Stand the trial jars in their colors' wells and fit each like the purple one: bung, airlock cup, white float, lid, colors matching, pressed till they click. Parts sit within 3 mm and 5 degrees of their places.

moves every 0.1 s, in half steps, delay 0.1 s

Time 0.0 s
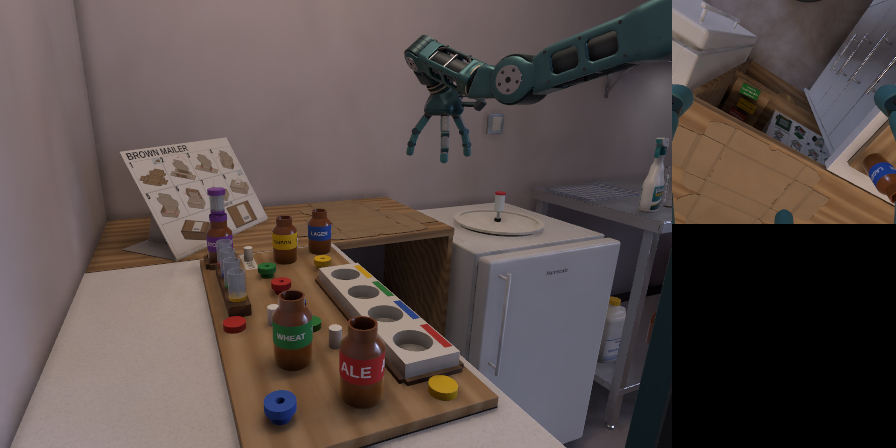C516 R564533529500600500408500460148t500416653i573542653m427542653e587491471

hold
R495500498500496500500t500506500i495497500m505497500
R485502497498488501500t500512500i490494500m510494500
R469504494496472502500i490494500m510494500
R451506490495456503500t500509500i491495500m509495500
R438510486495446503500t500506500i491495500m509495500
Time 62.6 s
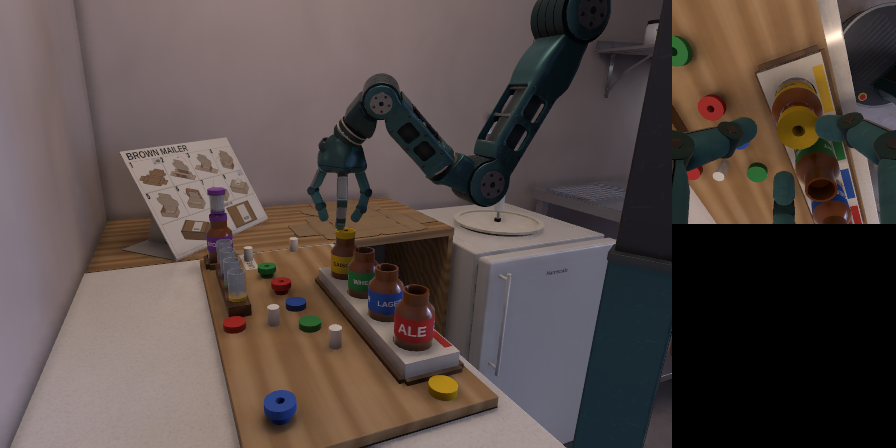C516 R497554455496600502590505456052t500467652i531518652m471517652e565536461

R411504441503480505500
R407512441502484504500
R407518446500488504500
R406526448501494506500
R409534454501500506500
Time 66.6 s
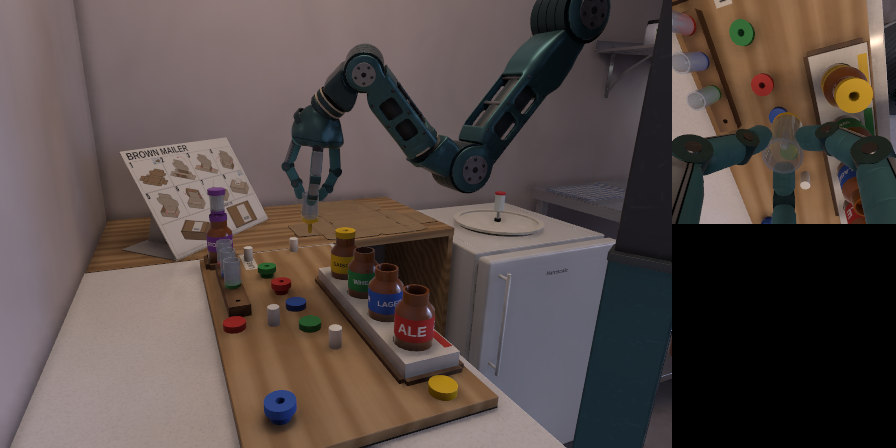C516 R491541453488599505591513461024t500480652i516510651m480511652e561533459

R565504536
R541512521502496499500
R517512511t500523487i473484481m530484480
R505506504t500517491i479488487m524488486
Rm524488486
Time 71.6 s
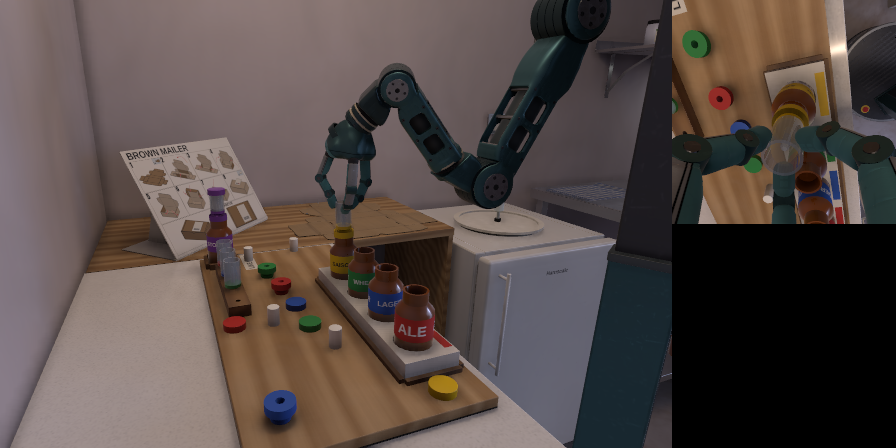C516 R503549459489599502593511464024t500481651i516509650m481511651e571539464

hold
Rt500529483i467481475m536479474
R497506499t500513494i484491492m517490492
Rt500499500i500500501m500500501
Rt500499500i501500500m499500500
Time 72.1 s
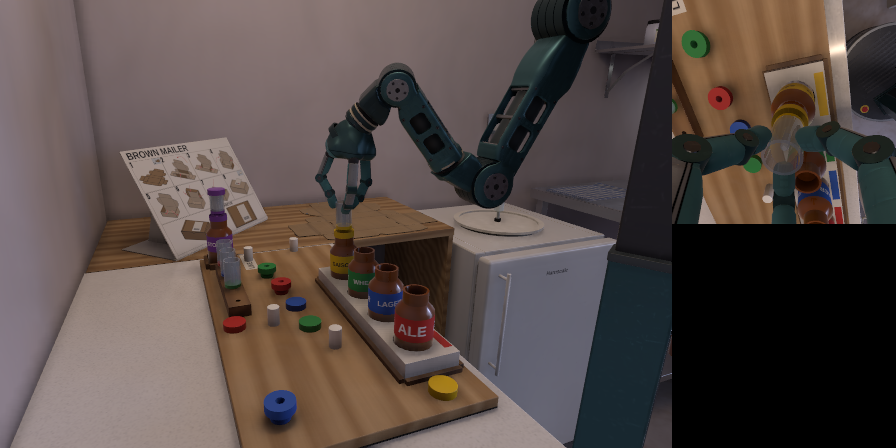C516 R502549459489599502593511464026t500479651i517510651m480512652e571539464

Rt500499500i501501500m499501500
Rt500499499i501501499m499501499
R497502499t500498500i501501500m499501500
R498486501t500498500i501501500
R498468501
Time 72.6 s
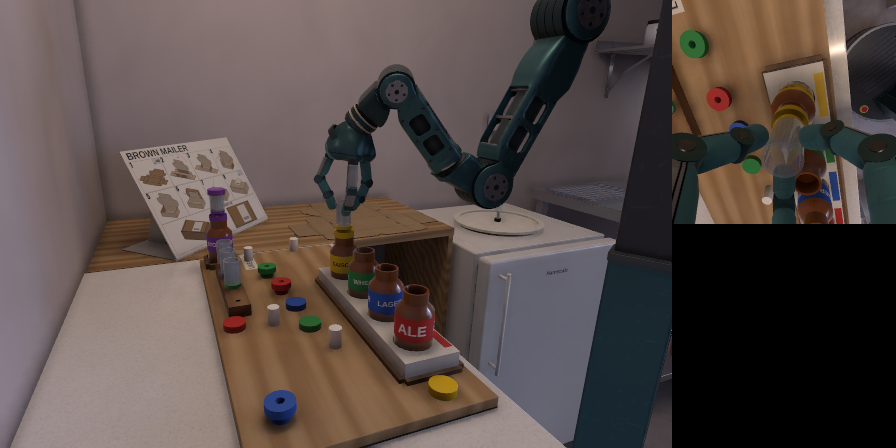C516 R502549459490599502593511464031t500477651i520511651m478513652e570539464

R493456513500502500500
R485456526500504500500
R470476550499510498500t500499500i501500500
R457500571500514496500t500498500i502501501m499500500
R451526586499520494500t500497501i503502502
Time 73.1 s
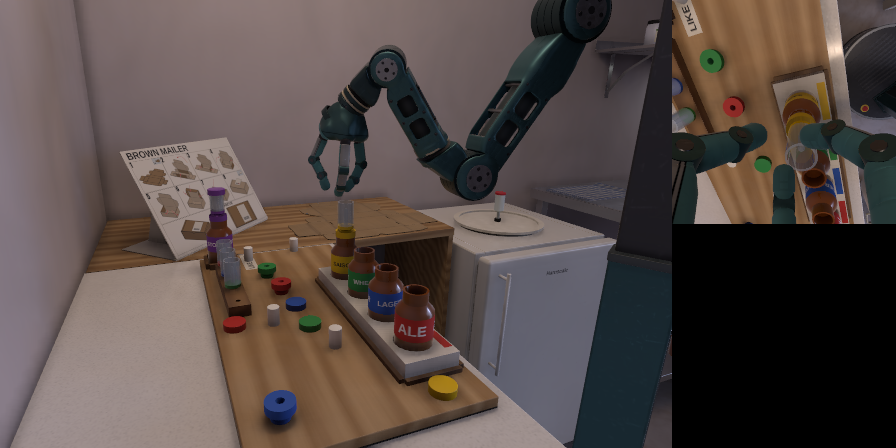C516 R495542471492600503590509457034t500475651i521512651m477513652e562535467

R453546589496524493500m499501501
R459562588496524493500t500498501i502501501
R465570583497520495500
R463572579498512496500i501501500
R457570580499506498500
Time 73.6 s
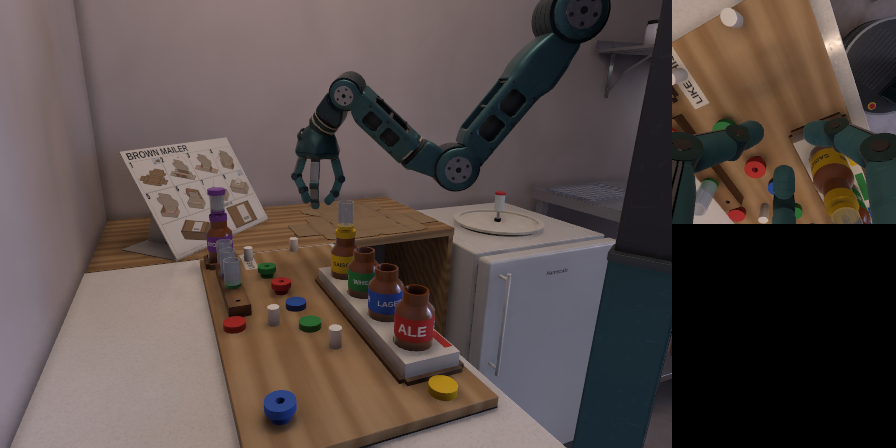C516 R486557491498600501582502443038t500473652i523513652m476514653e558533477

R452568580499504498500
R452570580
R453568578500502500500
R457568571500500500500
R467558552
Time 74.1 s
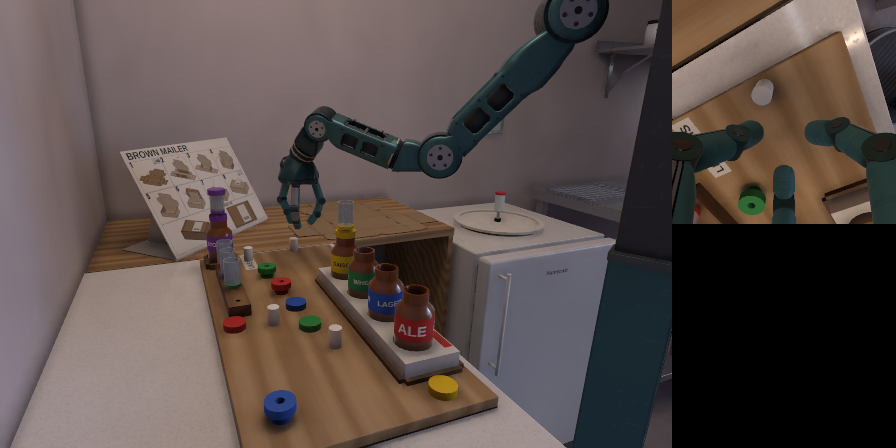C516 R474575511501600499581499441038t500473652i524514652m476514653e552526486

R480546531
R491526514
R497510504
R500502500
hold
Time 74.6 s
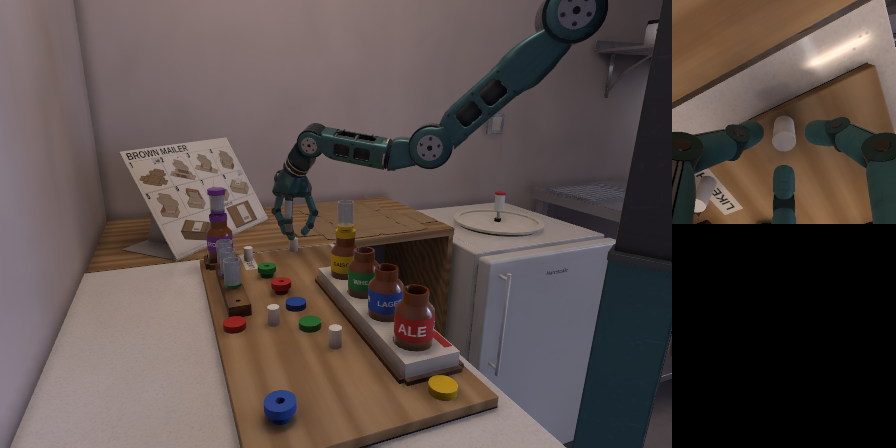C516 R471581515500600500581500441038t500473652i524514652m476514653e549524489

R500502500t500502500i499499500m502499500
R500510500t500505500i496498500m505497500
R502520499t500505500
R502522499t500505500i496498500m505497500
R500518500t500505500i496497500m505497500
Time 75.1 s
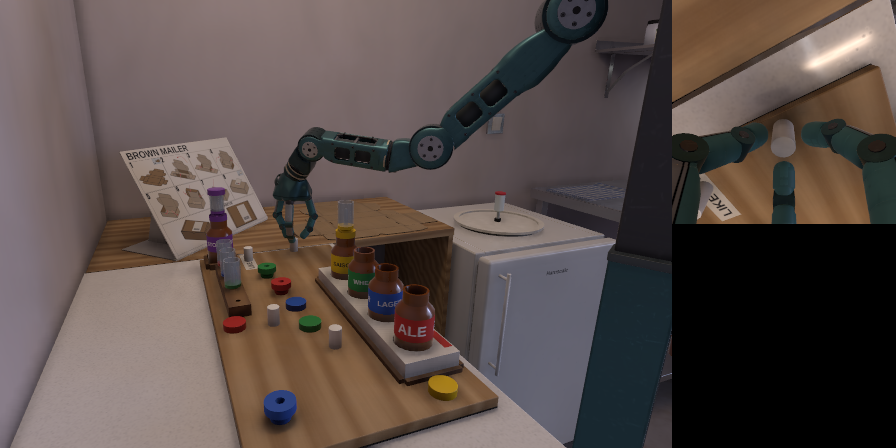C516 R472584515500600500581500441029t500478652i521512652m481511653e550524489

R500510500t500505500i496498500m505497500
Rt500505500i496497500m505497500
Rt500505500i496497500m505497500
Rt500503500i496497500m503498500
Rt500500499i495497500m501500499
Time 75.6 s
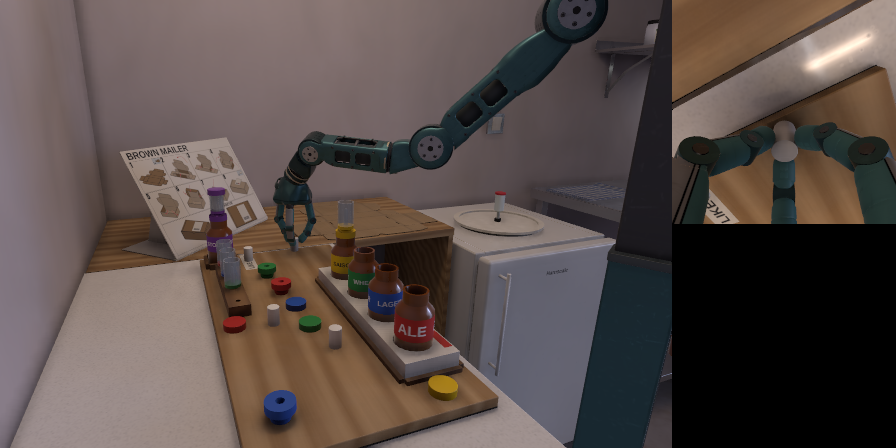C516 R471585515500600500581500441018t500483653i515509653m486508654e550524489

Rt500504498i496498498m506496497
Rt500508496i492495495m511494494
hold
R501488497t500508497
R502472495m510494495
R511452478502498499500
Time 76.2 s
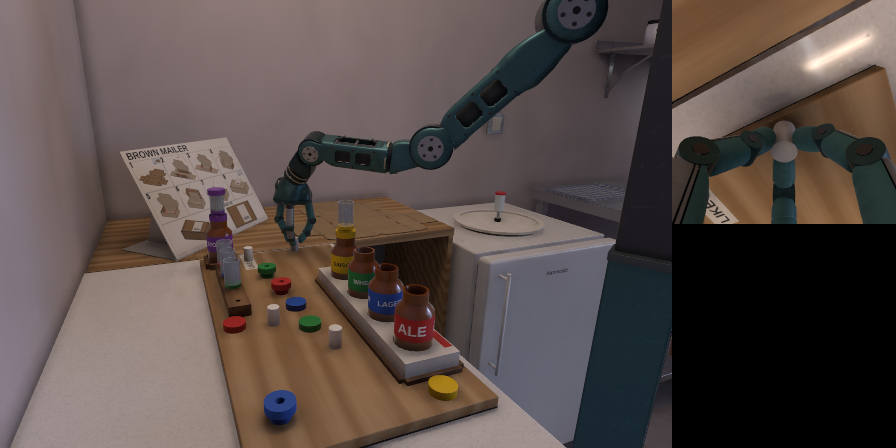C516 R472583515500600500581500441016t500484652i514508652m486508653e550525488

R521436459502494499500
R533430439500492500500i492495495m511493494
R538430427499492498500t500509496i490494495m512493494
R540432422499494498500t500510495i489494494m513492493
R540428422499494498500m513492492
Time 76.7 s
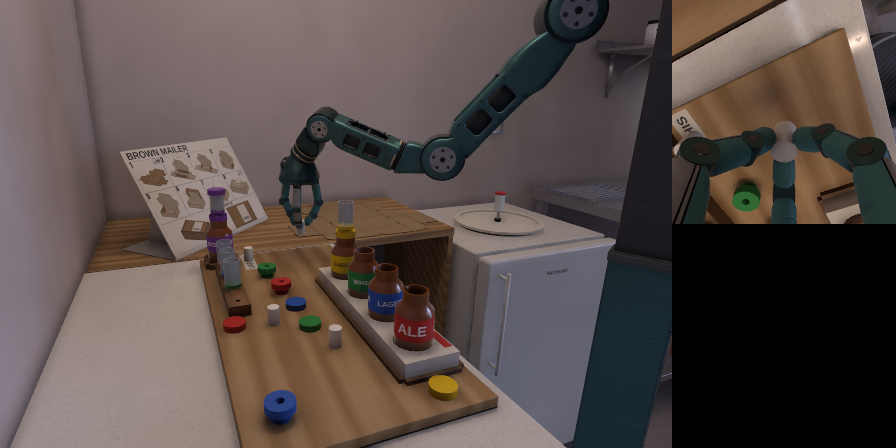C516 R479567502500600500584500446015t500484653i514508652m487508653e556531481

R537424425m513492492
R534420429499496498500i489493494m513491492
R532418433499496498500m513492493
R534418432499494498500
R540428426499490498500
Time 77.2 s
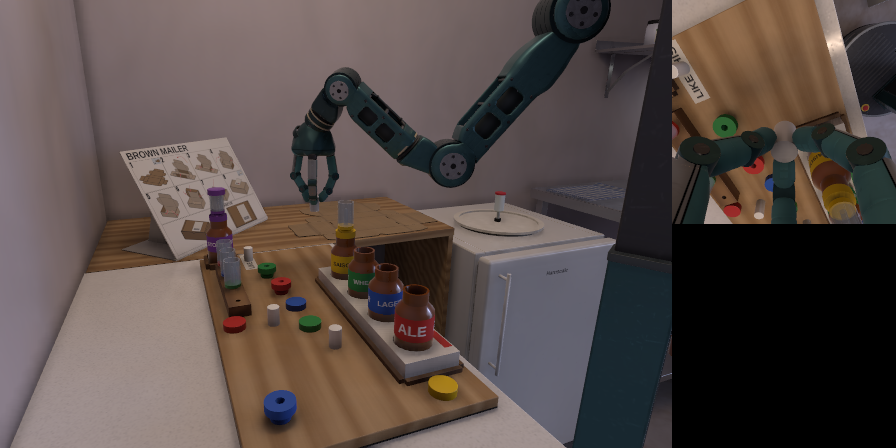C516 R488547483499600500586501449015t500484652i514508652m487508653e555530473

R547440418499484498500
R551460418501480497500
R553480421501476497500
R544500438499478498500
R530510459499484498500
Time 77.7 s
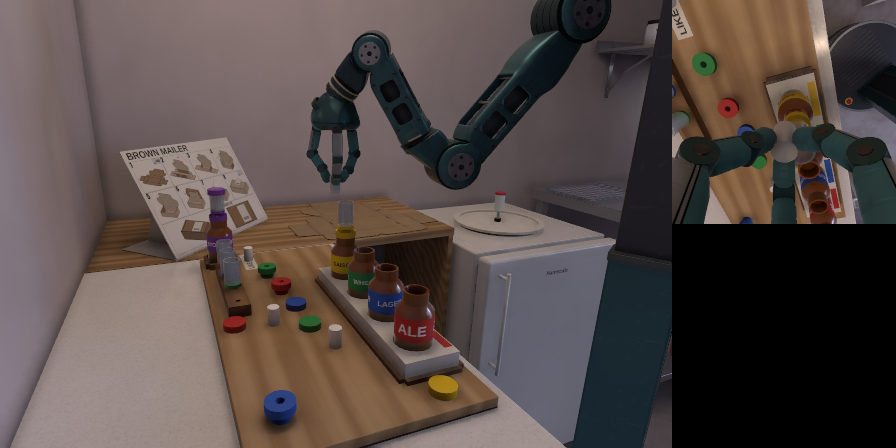C516 R500537463500600501593500464015t500484652i514508652m487508653e557531464

R515512481499492498500t500509496i491494495m511492494
Rt500507497i493495496m509493495
Rm509493495
R500500500m509493495
Rm509493495
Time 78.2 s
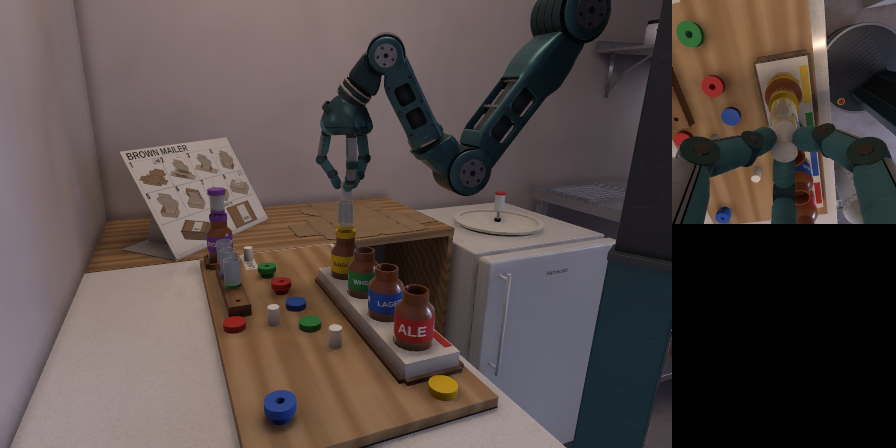C516 R503538459500600500595500469016t500484652i515508652m487508653e559532463

Rm509493495
R499502498m509493495
R499506498498500501500m509493495
R500510500496500502500m509493495
R499510503496500502500m509493495
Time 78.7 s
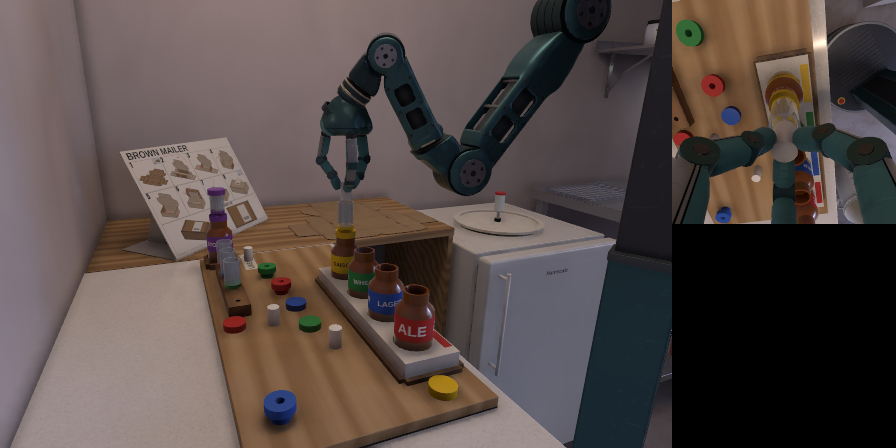C516 R503539459500600499595500469016t500484652i515508652m487508653e560533463

R499510503496500500500m509493495
R501510502496500500500m509493495
R501510502m509493495
R500510500m509493495
R500510500m509493495
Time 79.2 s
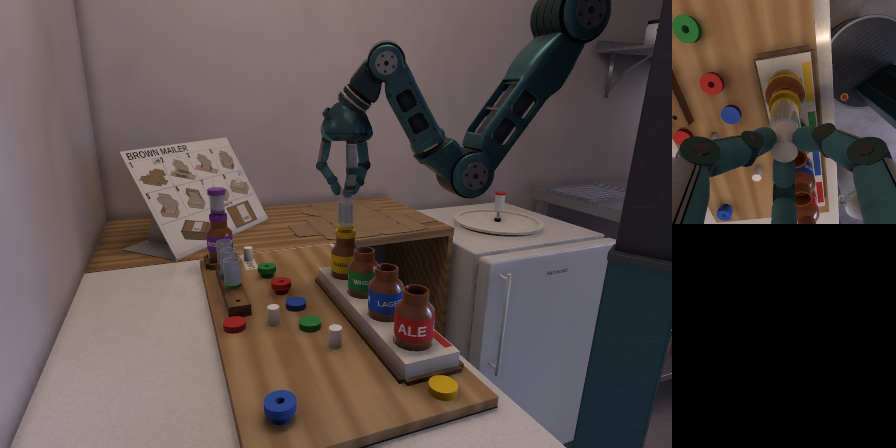C516 R503542459500600496595499469016t500484652i515508652m487508653e562534464

R500510500m509493495
R500510500m509493495
Rm509493495
R500504500m509493495
Rm509493495
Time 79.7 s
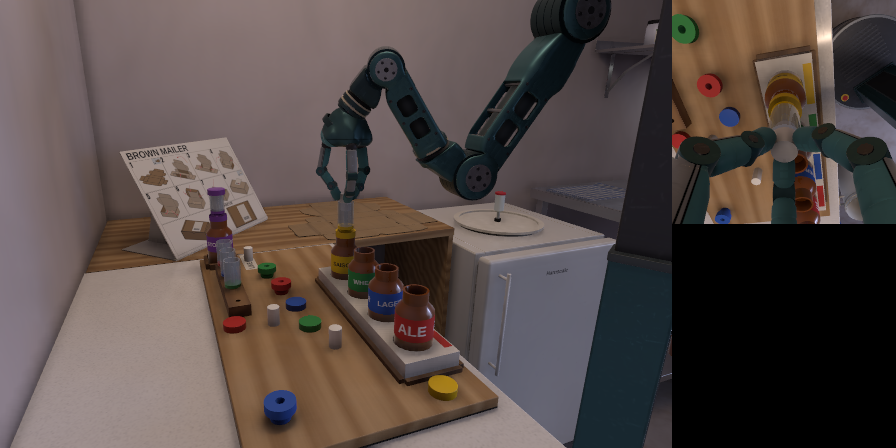C516 R503544459500600497595499469016t500484652i515508652m487508653e563535465

Rm509493495
Rt500506497i494496497m507494496
Rt500503499i497498499m503497499
Rt500499500i501500500m499500500
R500502500t500499500
Rt500498500i502501500m499501500
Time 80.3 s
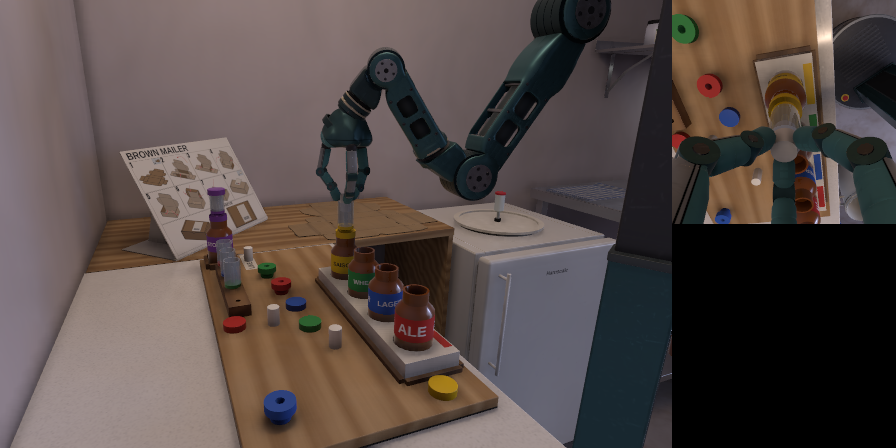C516 R503544459500600497595499469018t500483653i515509652m486508653e563535465

Rt500498500i502501500m498501500
R500500500t500496500i504502500m495503500
R498492501t500490499i509505500m488507499
R493482504t500486499i513507500m484509499
R474482512500506500500t500485500i514508500m486508500
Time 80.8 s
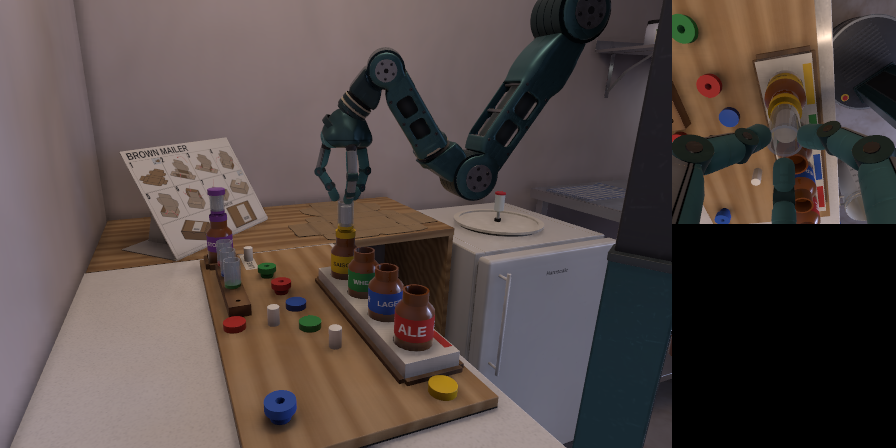C516 R503543459500600496595499469032t500475652i521512652m479512652e562535465

R452490521500512500500i509505500
R433512527500514500500
R422536528503512501500
R424558523503508501500
R429572516
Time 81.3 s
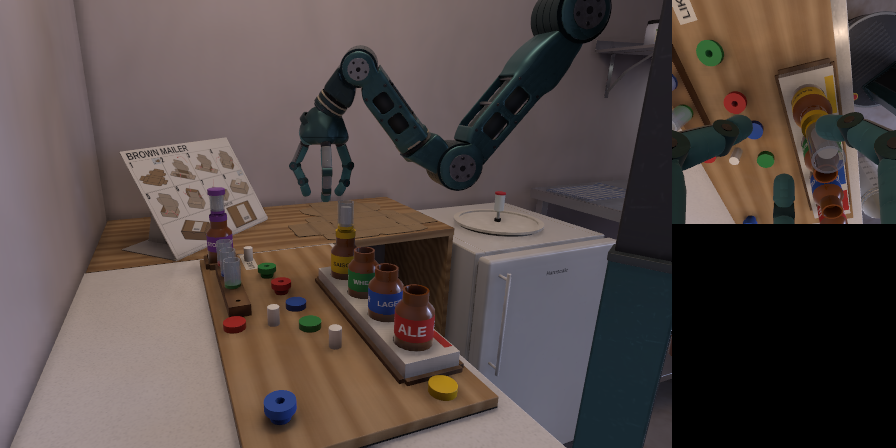C516 R488546465500600497592499460058t500463653i532519652m468519653e555530467

R434580513501500502500
R439584513501498502500
R438584515502496504500
R436580521502494504500
R438576524501494502500
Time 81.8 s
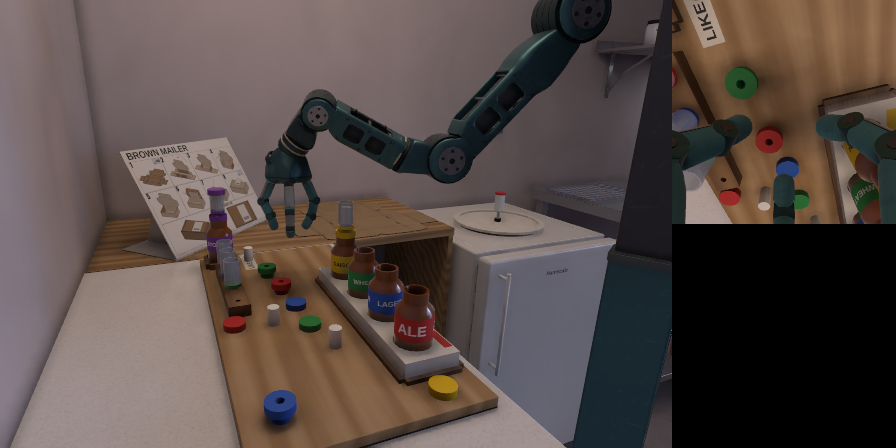C516 R471567469500600499592499461058t500463653i532519652m468519653e550526469

R444570526501494502500
R460560519
R481546510
R493526504
R498510501
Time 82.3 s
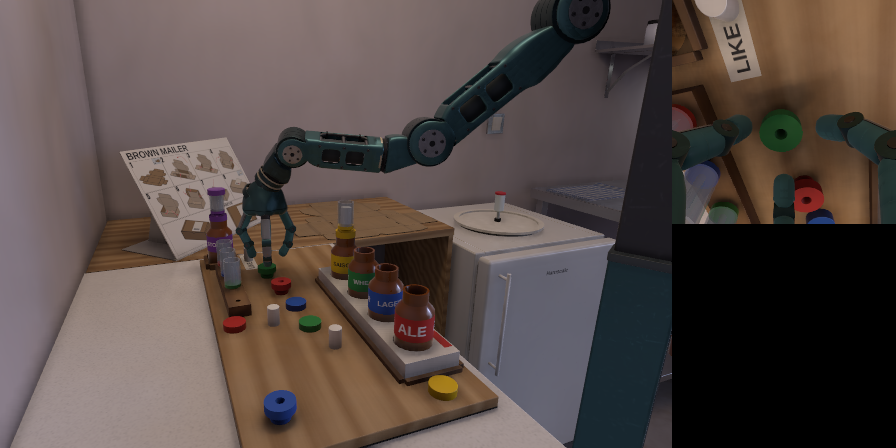C516 R461583474500600499593499464058t500463653i532519652m468519653e543519471

hold
hold
R500512500t500505500i496498500m504498500
R500524500m505497500
R500526500t500505500i496498500
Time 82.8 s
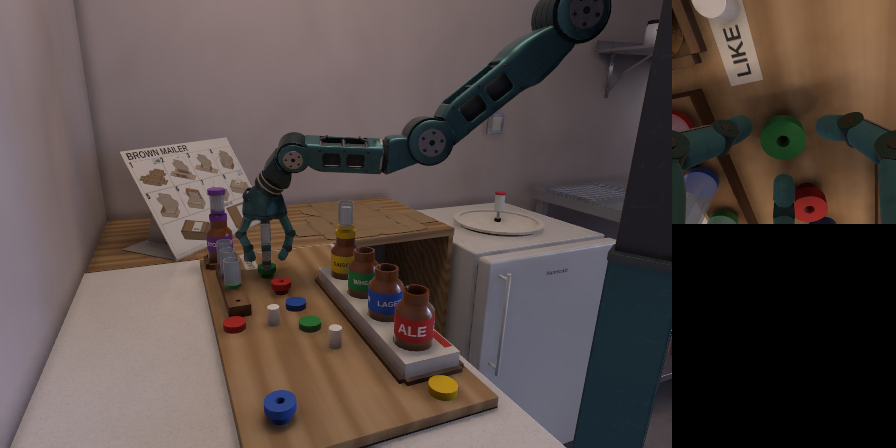C516 R461585474500600499593500464054t500465653i531518652m469518653e543519471

R500518500t500505500i496498500m505497500
Rt500505500i496498500m505497500
Rt500505500i496498500
R500500500t500505500i496498500m505497500
Rt500505500i496498500m505497500
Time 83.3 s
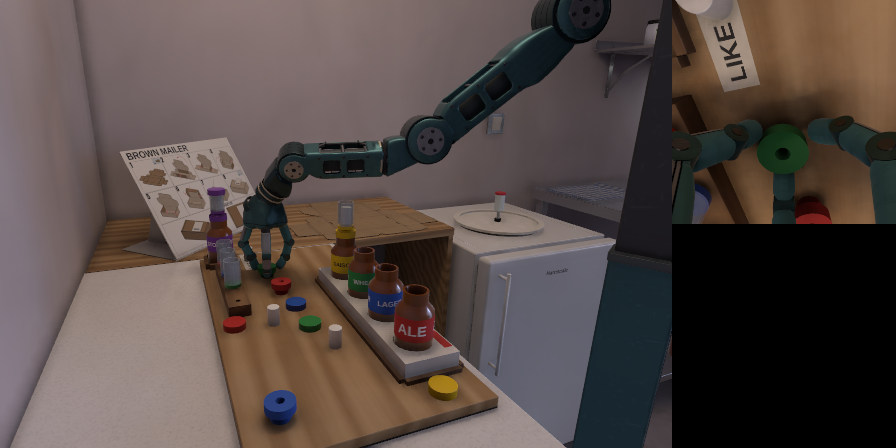C516 R461588474500600499593500464040t500472653i525515652m476514653e542519471

Rt500500499i496498501m501500500
Rt500499499i496498500
Rt500513495i486492494m516491493
R500498500t500525489i474485484m530483482
R502488499t500525489i474485484m530482482
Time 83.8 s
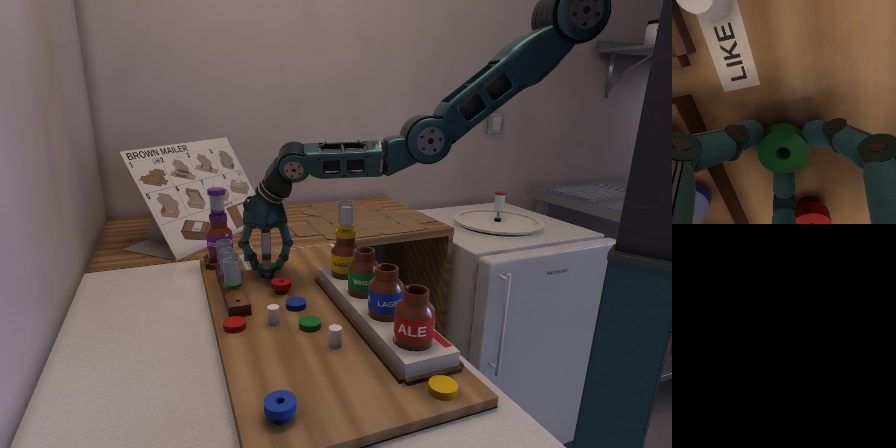C516 R461588474500600499593500464035t500474652i522512652m477513653e542519471

R503472494
R513456477502502499500
R523444458502504499500
R536440440500504500500t500525488i474485484m531481480
R543440429500504500500t500528486i471483481m534479477
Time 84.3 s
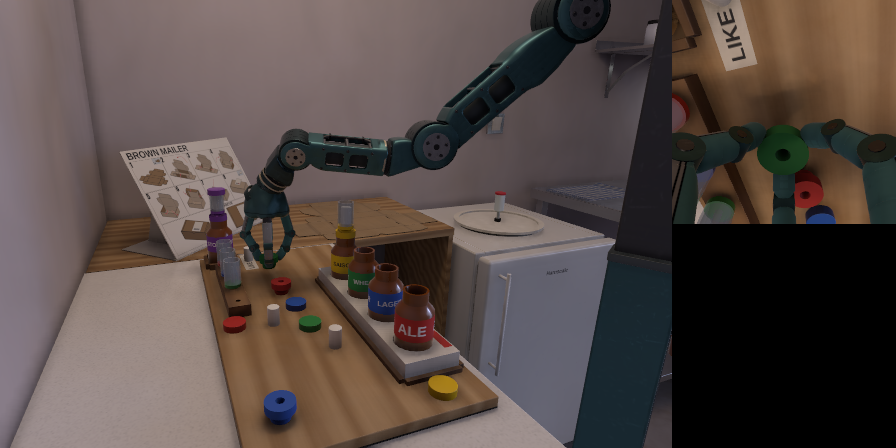C516 R464578468500600500593500462033t500475652i521512651m477513653e547523467

R549444426t500530484i468481477m537478473
R550446428499498498500t500532482i466481475m539477471
R555448429499496498500m539477471
R561450435499494498500i467481476m539476471
R571454441502494499500
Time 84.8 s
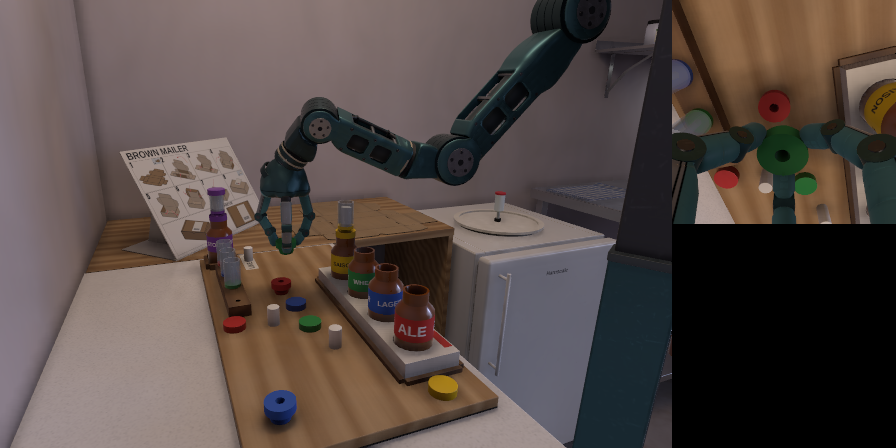C516 R477563449499600500593501463033t500476652i520511651m477513652e555529459

R579460448502494499500t500531483m538476471
R590474461m538476471
R595484474i467482477m539476471
R595496487m539476471
R585504497499502498500m539476471
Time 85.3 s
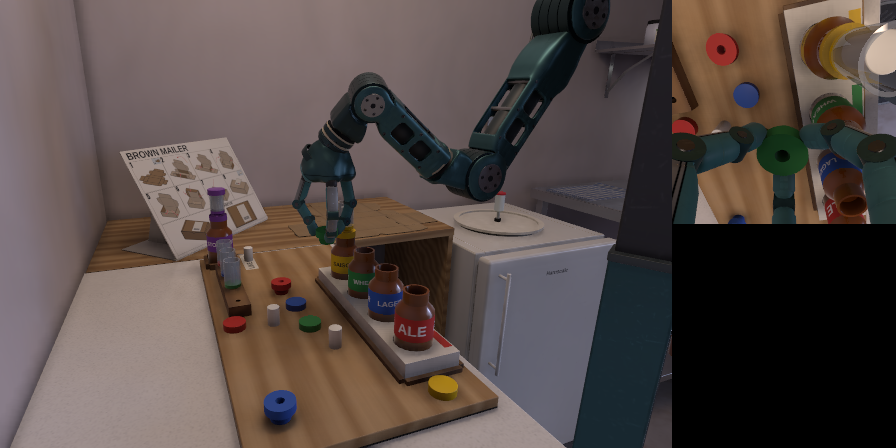C516 R499556438499600500594501466033t500476652i520511651m477513652e568536455

R563512503m538476471
R539514501i467482477m538476471
R518510499t500529485i470483480m536477474
R504504500t500523489i476487486m530480481
Ri477488487m529480481
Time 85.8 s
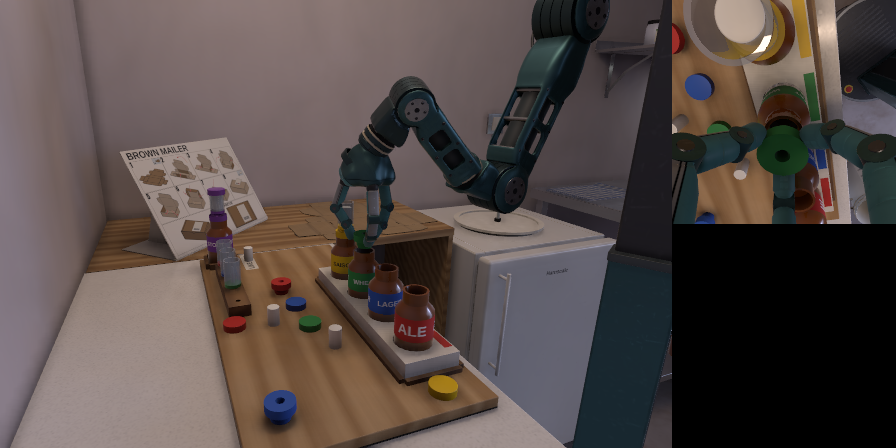C516 R512558439499600500594501465033t500476652i520511651m477513653e575540457

Ri477488487m529480481
Ri477488487m529480481
R499502503t499523489i476487486m529480481
R499506503t499523489i476487486m529480481
R500510500t499523489i476488486m529480481
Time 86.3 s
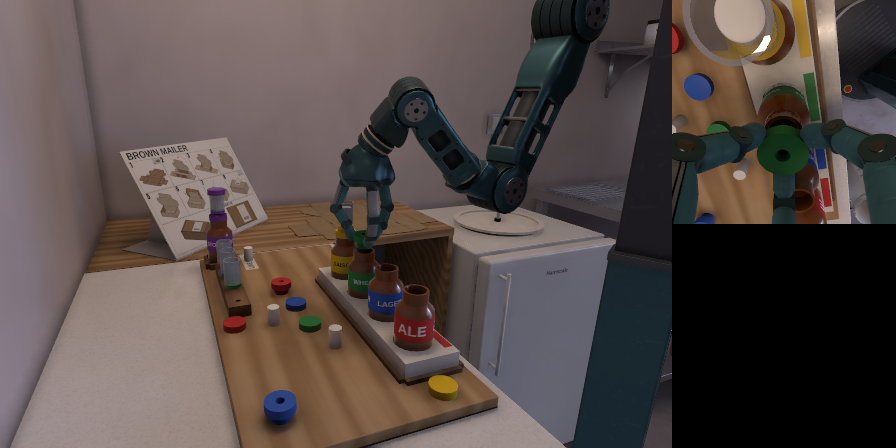C516 R511558439499600500594500465033t500475652i520512651m477513653e575540457

R500510500t499523489i476488487m529480481
R500512500t499523489i476488487m529479481
R500512500t499523489i476488487m529479481
R500512500t499523489i476488487m529479481
R500510500t499523489i476488487m529479481
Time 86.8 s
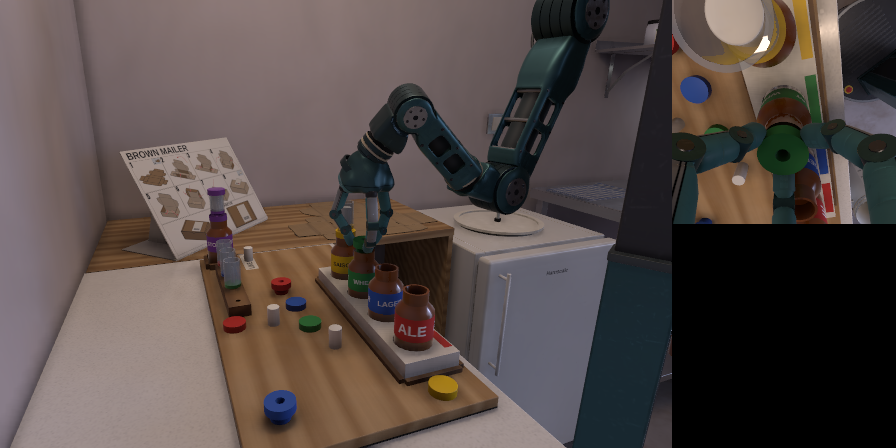C516 R511561439500600500594500465033t500475652i520512651m477513653e577541458

R500510500t499523489i476488487m529479481
R500510500t499523489i476488487m529479481
R500512500t499523489i476488487m529479481
R500516500t499526487i473486483m532477477
R501520502t499529485i470484480m535476474
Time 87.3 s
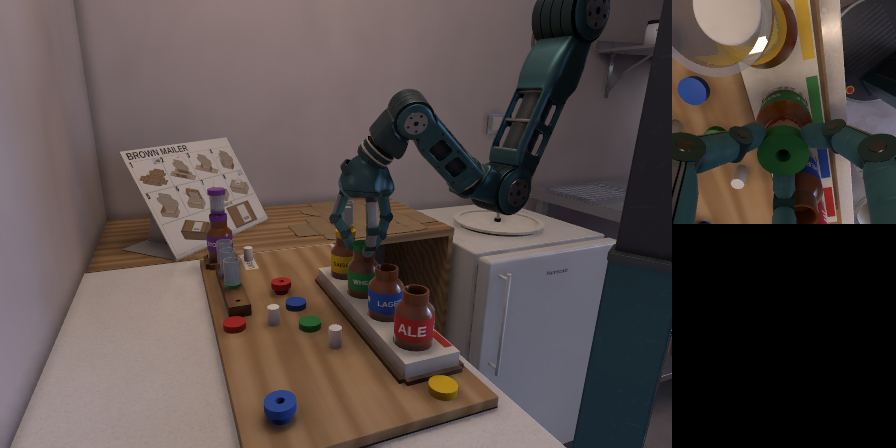C516 R511563439499600500594501465033t500475652i521512651m478513652e577541458

R501524502t499532483i467482477m538474471
R500526500i466480475m538478472
R500530500m538478473
R500534500i466481476
R500538500
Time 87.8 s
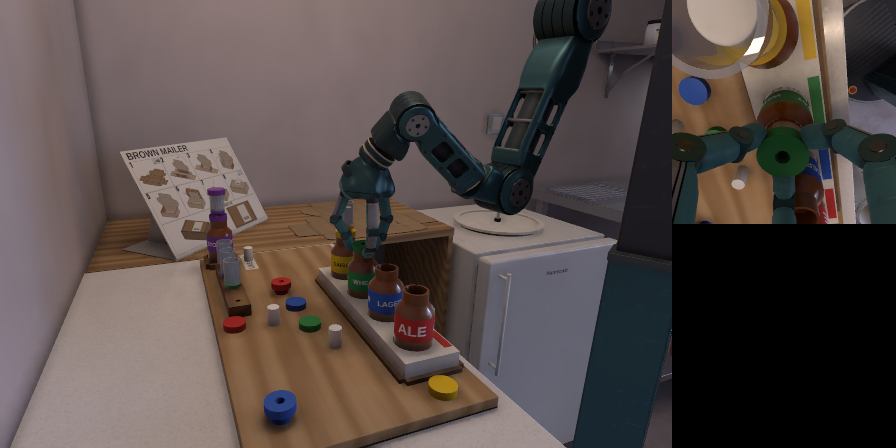C516 R511564439497600499594502465032t500476652i520512650m478513652e578541459

R495502498500500500500
R493502499501500497500
hold
hold
hold
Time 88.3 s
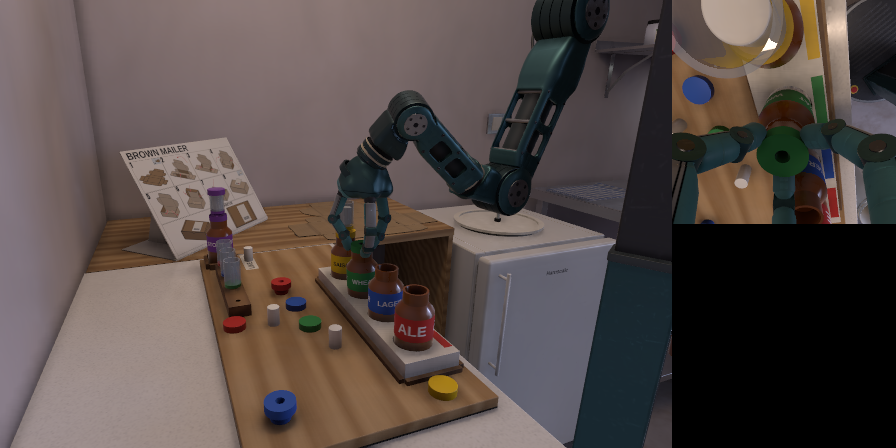C516 R510563438498600499594502465032t500476652i520511650m477513652e577541459

hold
R497506499t500520491i478487488m525485486
Rt500504499i496498499m505497499
R497504499t500499500i501500500m499500500
Rt500499500
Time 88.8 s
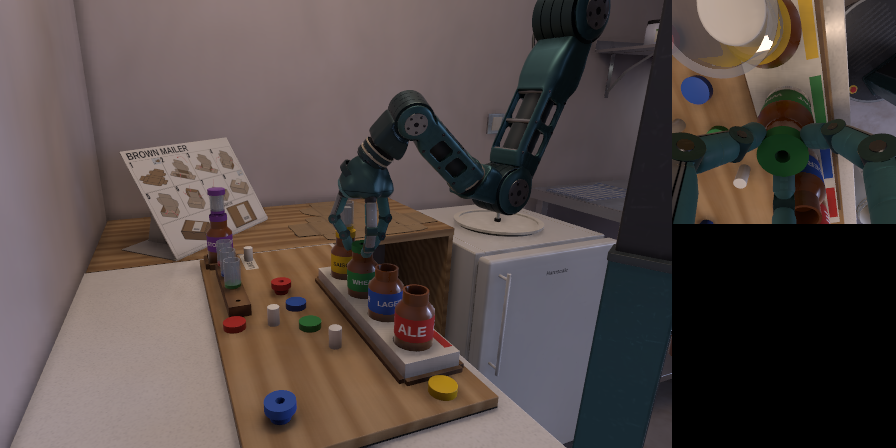C516 R511563438498600499594502465035t500475652i521512651m477514652e577541459

Rt500498500i501500500m499501500
R500502500t500498500i501501500m499501500
R500488500t500492500i507504501m494503500
R503470496t500491500i510506501m491505500
R517450489500498500500i511506501m494504500
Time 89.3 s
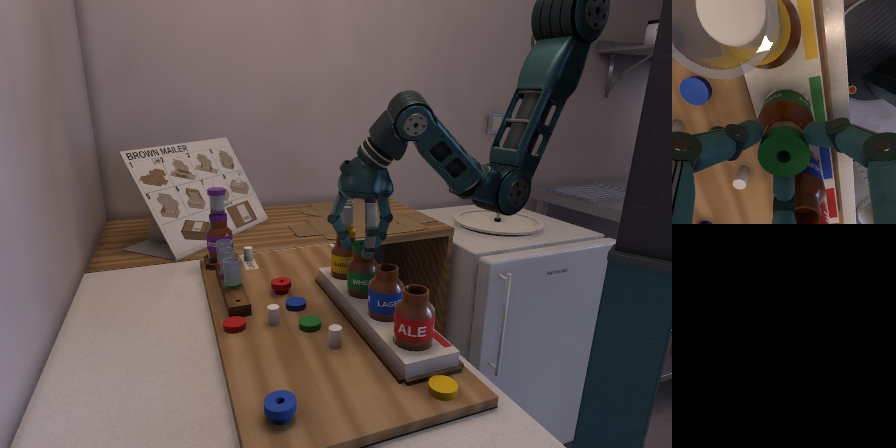C516 R511562439498600499594501465045t500469652i526515652m473516653e577541458

R533442477500494500500i506503501
R546448455500490500500i501501500
R549462430501486497500
R545482410501484497500
R537498400501484497500
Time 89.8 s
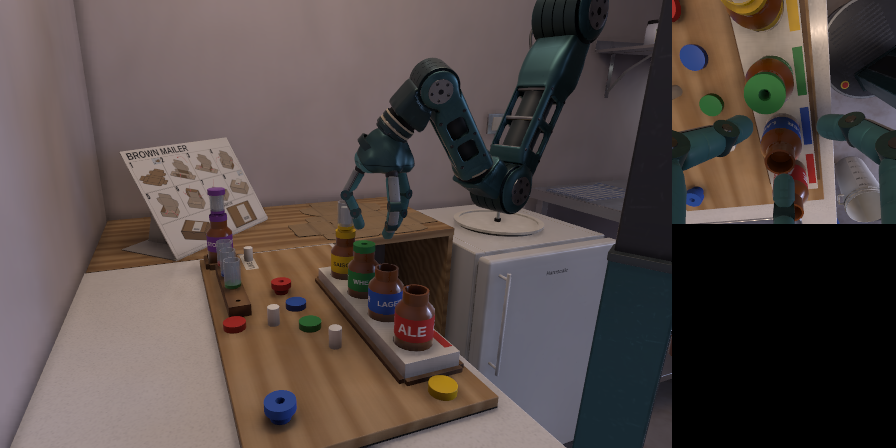C516 R520550427498600499596501473058t500463652i533519652m468519653e576538450

R530512395499486498500
R526520397499488498500
R524528401500490500500
R525536403500492500500
R526546404
